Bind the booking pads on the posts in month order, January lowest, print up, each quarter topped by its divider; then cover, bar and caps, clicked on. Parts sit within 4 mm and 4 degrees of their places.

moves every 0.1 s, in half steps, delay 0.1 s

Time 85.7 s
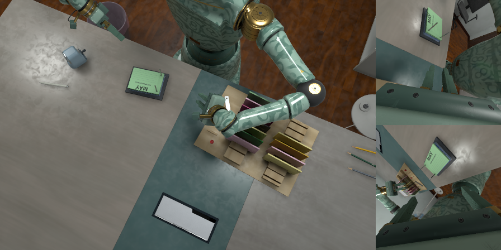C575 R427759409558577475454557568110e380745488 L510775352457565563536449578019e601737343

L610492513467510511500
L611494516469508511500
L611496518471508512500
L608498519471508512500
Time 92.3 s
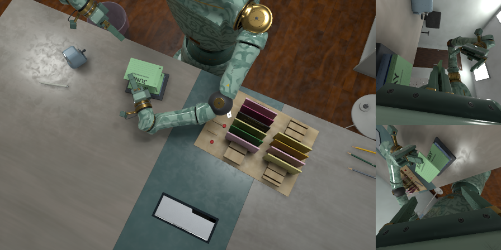C575 R427759409558577475454557568110e380745488 L433784379461494592513401499004e523767342

L502514500
L502512500
L500508502
hold
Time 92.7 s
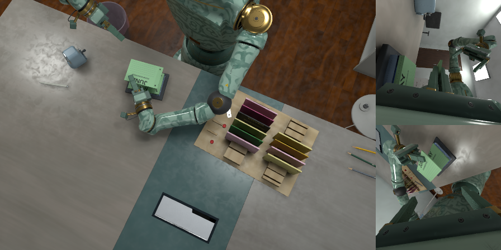C575 R427759409558577475454557568110e380745488 L433786379461494592513401499004e523768343

L502500500
hold
hold
L500518500
L500538500
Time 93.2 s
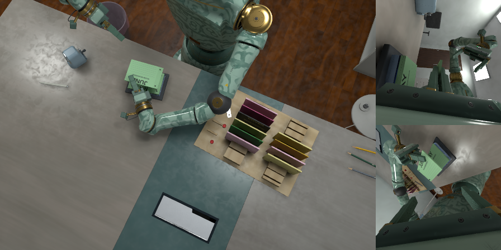C575 R427759409558577475454557568110e380745488 L433787379461495592513401500004e522769344

L501544502
L502536500500500500519
L501522502
hold
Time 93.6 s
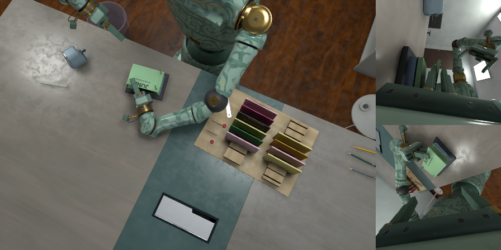C575 R427759409558577475454557568110e380745488 L433795379461494592513401499023e520772347

hold
L500498500
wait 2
L499502469496490499500
L498504438492482498500
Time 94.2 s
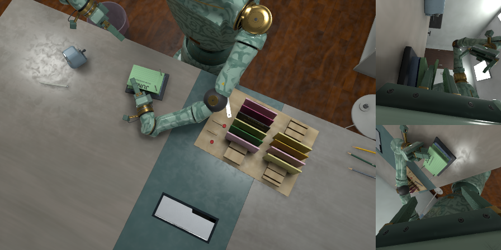C575 R427759409558577475454557568110e380745488 L433796378461495592513401500023e520772347

L515498419486480499500
L535488420480486499500
L561472434473496502500
L578462459469506503500e582440449
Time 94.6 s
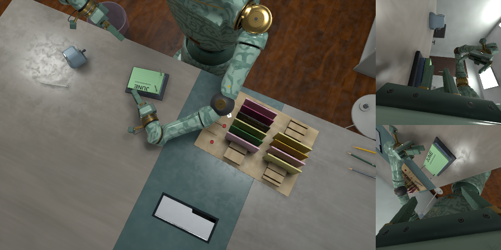C575 R427759409558577475454557568110e380745488 L438794362450506586512402514023e532766338

L585458471464510504500e585432454
L588458474464512504496e582434466
L590460474464512504500
L591462472466512504500
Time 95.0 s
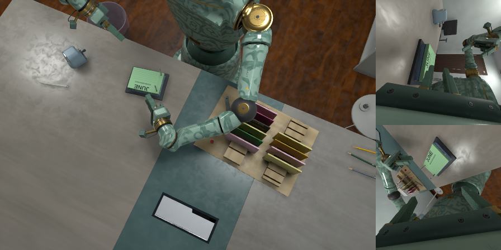C575 R427759409558577475454557568110e380745488 L456786355454527585516409538019e550752330

L591466470466512506500
L591470470463512508500
L591474470465512508500
L594476469465512508500
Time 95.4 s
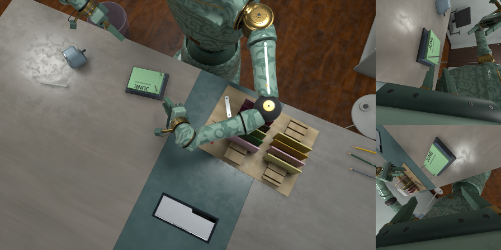C575 R427759409558577475454557568110e380745488 L475779348458547578524423559019e568742330

L592482468465510508500
L592486468465510510500e579468523
L594490469467510511500
L594492469466510513500
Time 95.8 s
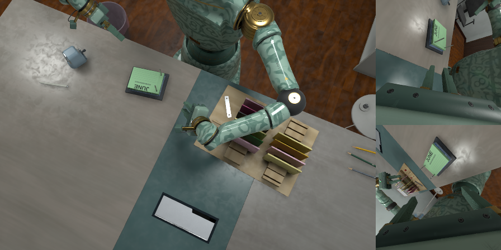C575 R427759409558577475454557568110e380745488 L495775341458562566534443575019e586736335

L592496466466508513500
L592498466466508515500
L590496466468508515500
L592498466468508513500
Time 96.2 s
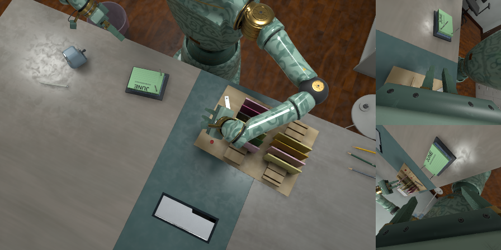C575 R427759409558577475454557568110e380745488 L517775333453573549543470585019e603735345

L592502466466508513500
L586508467468508513500
L574522472473506510500
L554534480480504508500
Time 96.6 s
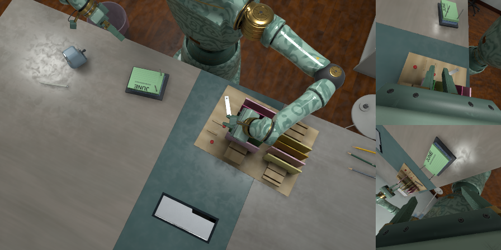C575 R427759409558577475454557568110e380745488 L533776326448578536549493587019e616736357

L529532488
L511522496
L502512500
L500502502498500500500
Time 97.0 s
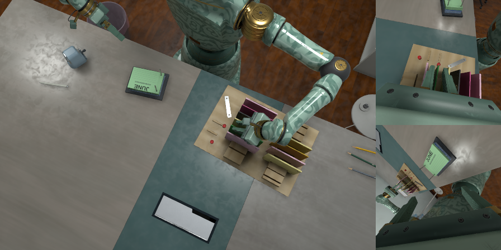C575 R427759409558577475454557568110e380745488 L539782324447579531550500587019e618737360

hold
hold
L502522500
L504544501498500500500
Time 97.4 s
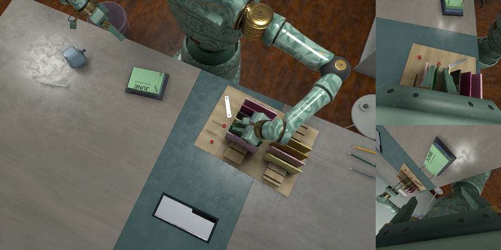C575 R427759409558577475454557568110e380745488 L539782324447579530550501587019e618737360

L502546500
L501534502
L501522502
L500510500
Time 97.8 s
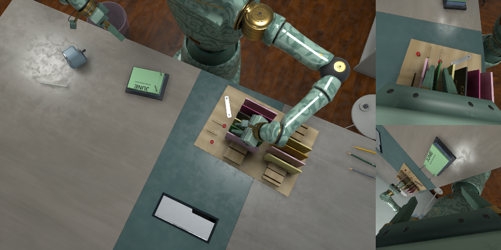C575 R427759409558577475454557568110e380745488 L539791324447579530550501587019e618737360

hold
L500500500
L501500502500500500481
hold
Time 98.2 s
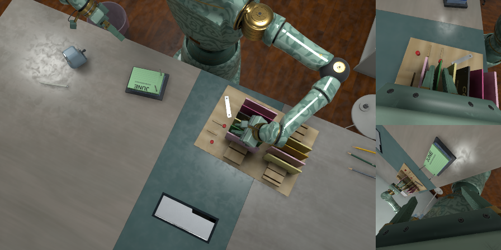C575 R427759409558577475454557568110e380745488 L539792324447579530550501587008e618737360

hold
L500498500
hold
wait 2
L500466500
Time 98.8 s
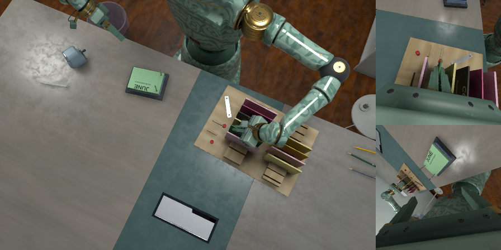C575 R427759409558577475454557568110e380745488 L539792324447579530550501587003e618737360

L500432500
L500406502
L495394503502500500500
L479396511509500498500
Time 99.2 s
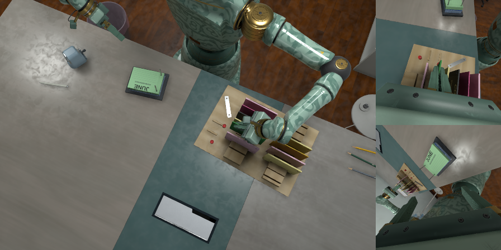C575 R427759409558577475454557568110e380745488 L539774324447579530550501587003e618736360

L460412523517500496500
L434444536527498492500
L415474546535498490500e447488444
L408496552538498488500e441488443
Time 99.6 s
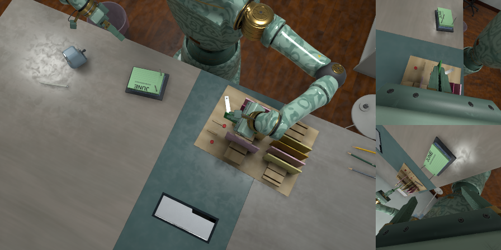C575 R427759409558577475454557568110e380745488 L526761332451576544549482585003e609734350

L408508552538496488500e438492448
L408514552538496488500
L408514552538496488500
L410516551537496490500
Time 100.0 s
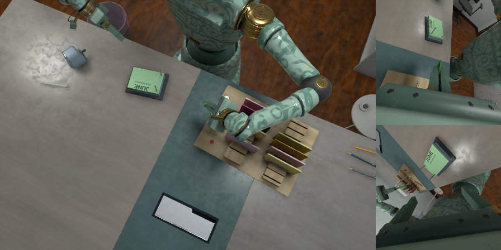C575 R427759409558577475454557568110e380745488 L506763343457565562544455578003e595734340

L408516550537496490500
L406516550538496488500e418516464
L406516550538496488500e415518470
L404516549538494488500
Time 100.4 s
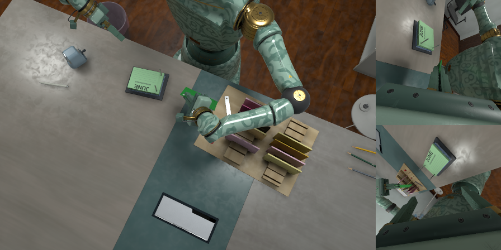C575 R427759409558577475454557568110e380745487 L486766353461549578537431562003e577737332

L407514548536494488500
L407514548538494488500
L405516547538496488500
L407516548538496488500
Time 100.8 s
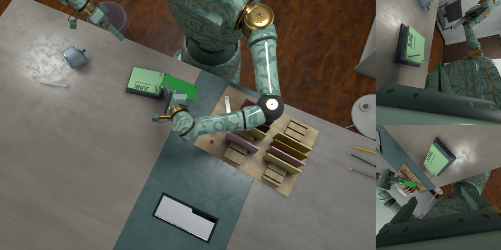C575 R427759409558577475454557568110e380745488 L467769363463530588528413541003e557745329

L409514546536494488500
L411514545535494490500e416542517
L415516540533494489500
L421522537529494490500
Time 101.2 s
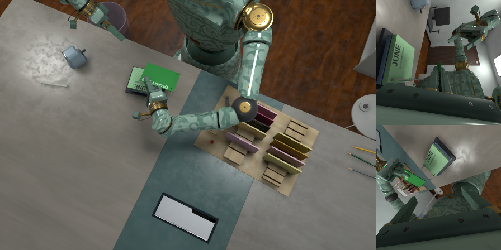C575 R427759409558577475454557568110e380745488 L448772372463510592520404518003e539754333

L431526533527496492500
L445528526522496493500
L459530519516496493500
L476528513509498496500
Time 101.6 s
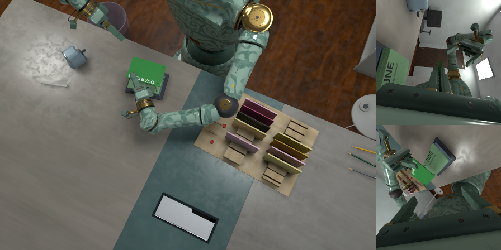C575 R427759409558577475454557568110e380745488 L435777378461496592514401502003e526763339

L488522507504498499500
L495512503
L500506500
L500502500
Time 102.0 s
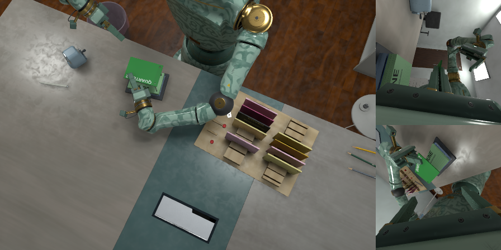C575 R427759409558577475454557568110e380745488 L434781379461495592513401500003e524765341

hold
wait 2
L500502500
L498508500500502500500
L498514500
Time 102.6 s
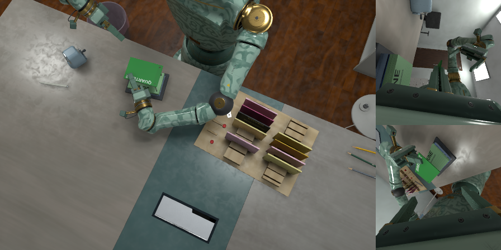C575 R427759409558577475454557568110e380745488 L433781379461495592513401500003e523766342

L500518502
L501516502
L500512500
L500506500
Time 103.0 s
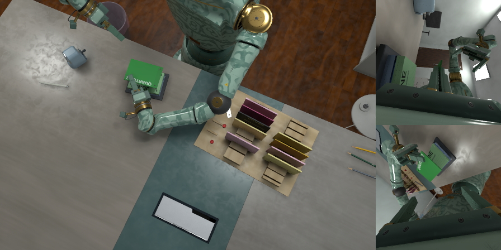C575 R427759409558577475454557568110e380745488 L433785379461495592513401500003e522767343

hold
L501500502
hold
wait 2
L502520500
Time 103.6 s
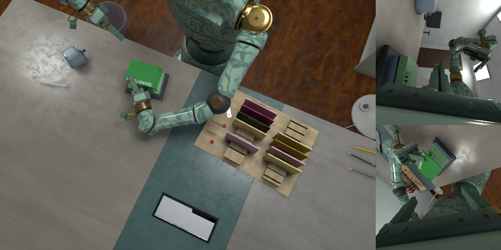C575 R427759409558577475454557568110e380745488 L433786379461495592513401500003e522767343

L502538500
L500544500
L500538500500500500510
L501522502
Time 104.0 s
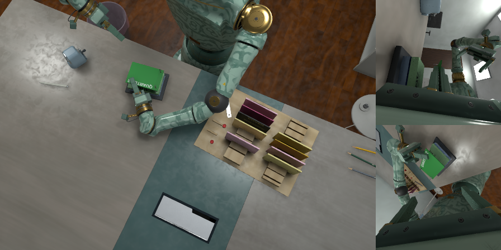C575 R427759409558577475454557568110e380745488 L433793379462495592513401500003e519771347

hold
hold
hold
hold
L497502469496490499500
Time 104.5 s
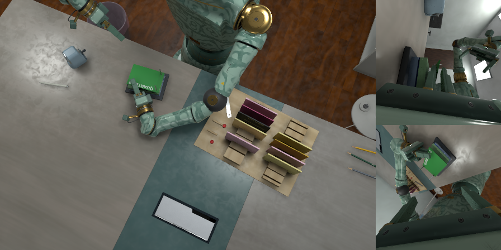C575 R427759409558577475454557568110e380745488 L433795379462495592513401500013e519772347

L499506436493482496500
L517502420488480497500
L539492421484484500500
L566478437477492503500e582460447
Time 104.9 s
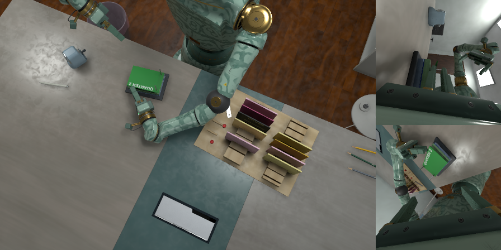C575 R427759409558577475454557568110e380745488 L437795363450503586512401510013e527769341

L588470459473502502500
L597466471473508502500
L601464474472510504506
L601466474472512504500
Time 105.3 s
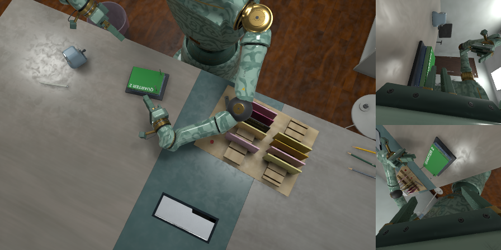C575 R427759409558577475454557568110e380745488 L453790356451517586514405527013e548758332

L601466474473512502500
L601466474473512502500
L603466473472510504500e584446499
L603470471472510506500
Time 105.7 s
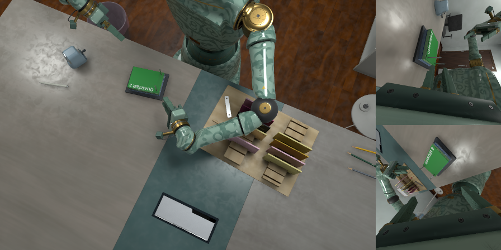C575 R427759409558577475454557568110e380745488 L475783350456534583518413545019e567747330

L603474473472510506500
L603478473472510504500
L603480471472510506500
L604482469471510508500
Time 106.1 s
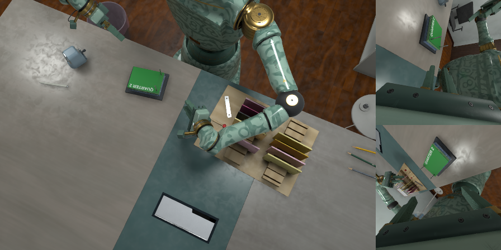C575 R427759409558577475454557568110e380745488 L497778344459549577524425561019e586740335

L604486469473510508500
L604490469473508508500
L606492469473508508500
L606496469473508508500
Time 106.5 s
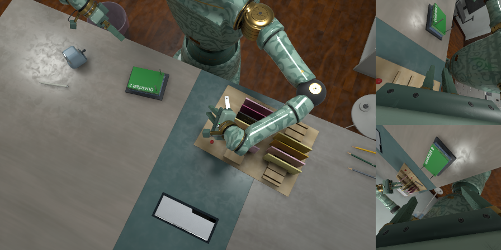C575 R427759409558577475454557568110e380745488 L519775337459561567532441574019e602737344

L604498469475506511500
L604498469475506511500
L604498469473508510500
L606498467473508510500
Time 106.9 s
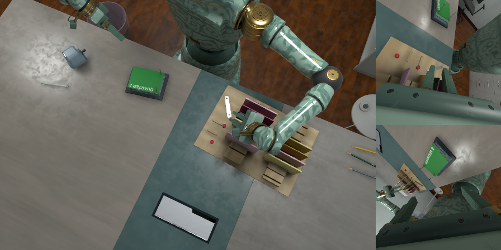C575 R427759409558577475454557568110e380745488 L544775329455571555541462583019e614736356

L606498467475506511500
L604498467475506511500e535506545
L602500468475506511500e528510537
L604504467473506510500
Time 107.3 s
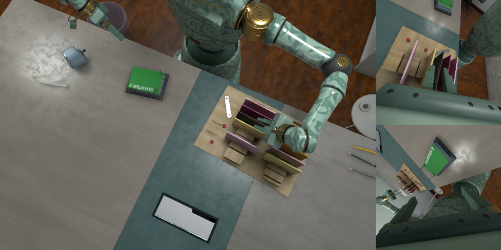C575 R427759409558577475454557568110e380745488 L563774323451576544546479587019e622738366

L602508468475506511500
L586522475480506508500
L562534482485504505500
L533532489491502502500
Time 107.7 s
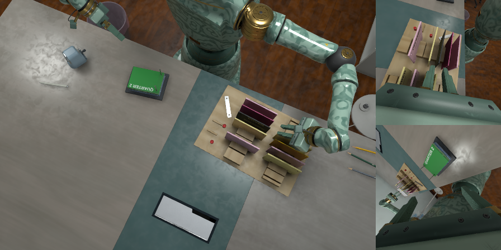C575 R427759409558577475454557568110e380745488 L583778317447578533550497587019e625737371

L511522496
L502512500
hold
hold
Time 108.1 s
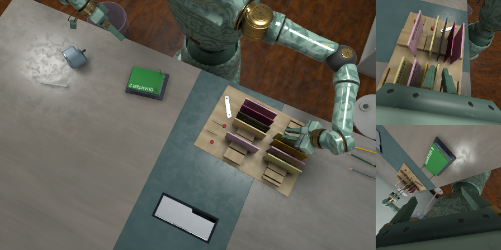C575 R427759409558577475454557568110e380745488 L585782316446579531550500587019e625738371

hold
L498526501
L498550501e501512502
L500550502498498500500
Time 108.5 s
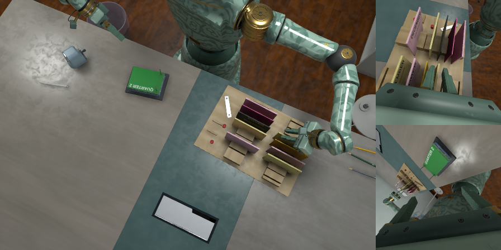C575 R427759409558577475454557568110e380745488 L585787316447579531550500587019e625739371

L500536500
L501522502500500500500
L500510500
L500502500
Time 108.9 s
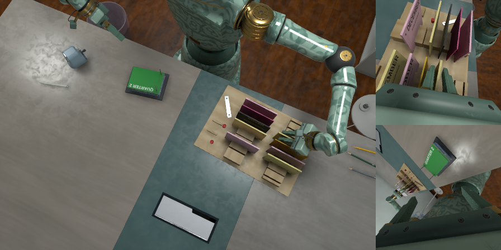C575 R427759409558577475454557568110e380745488 L585793316446579530550500587019e625739371

hold
L501500502500500500481
hold
hold
